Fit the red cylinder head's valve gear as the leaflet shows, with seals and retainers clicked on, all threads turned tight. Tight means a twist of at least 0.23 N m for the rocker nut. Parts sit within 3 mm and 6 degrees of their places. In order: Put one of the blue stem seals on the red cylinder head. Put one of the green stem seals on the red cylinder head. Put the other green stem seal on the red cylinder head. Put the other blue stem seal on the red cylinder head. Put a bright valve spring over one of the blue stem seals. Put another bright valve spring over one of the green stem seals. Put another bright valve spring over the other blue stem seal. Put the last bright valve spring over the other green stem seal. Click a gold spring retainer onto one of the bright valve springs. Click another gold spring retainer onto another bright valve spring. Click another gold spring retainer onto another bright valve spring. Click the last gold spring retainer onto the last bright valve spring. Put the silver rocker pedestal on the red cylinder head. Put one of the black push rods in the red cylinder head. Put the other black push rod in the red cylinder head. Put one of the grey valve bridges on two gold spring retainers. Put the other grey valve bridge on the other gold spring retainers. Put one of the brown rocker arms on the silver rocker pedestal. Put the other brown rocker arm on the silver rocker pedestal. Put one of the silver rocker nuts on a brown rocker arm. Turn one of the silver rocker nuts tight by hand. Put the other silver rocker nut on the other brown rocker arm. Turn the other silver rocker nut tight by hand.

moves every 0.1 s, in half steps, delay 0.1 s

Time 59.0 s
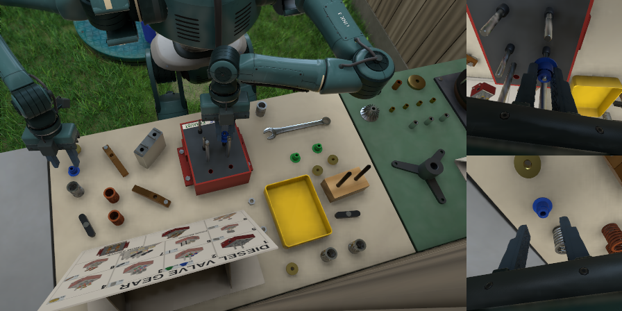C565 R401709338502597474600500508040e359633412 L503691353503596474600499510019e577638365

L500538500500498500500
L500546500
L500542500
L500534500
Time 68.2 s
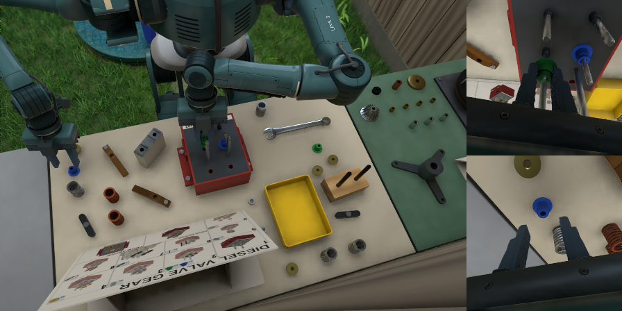C565 R401709338502597474600500508040e359633412 L490691350502597474600500509019e565639361

L500544500
L500542500
L500534500
L500526500
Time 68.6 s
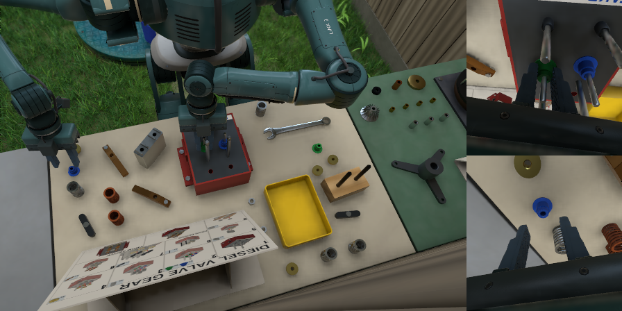C565 R401709338502597474600500508040e359633412 L490699350502597474600500509019e565642361

L500524500
L500530500
L501530498
hold
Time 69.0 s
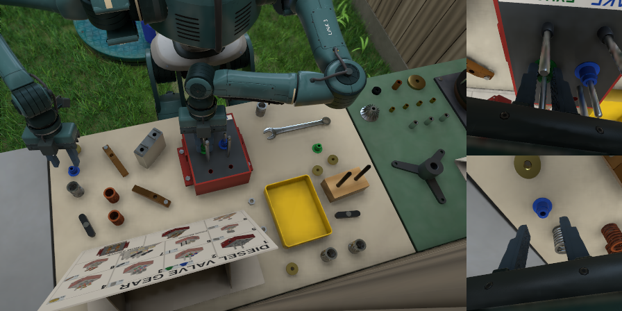C565 R401709339502597474600500508040e359633412 L490701350502596473600500509019e565643361

hold
L500512500
L500496500
L500494500
hold
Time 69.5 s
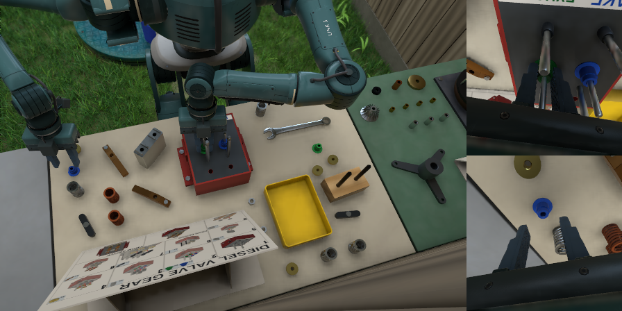C565 R401710338502597474600500508040e359633412 L490701350502597474600500509019e565643361

hold
L500492500
L500492500500500500510
L500492500500500500509
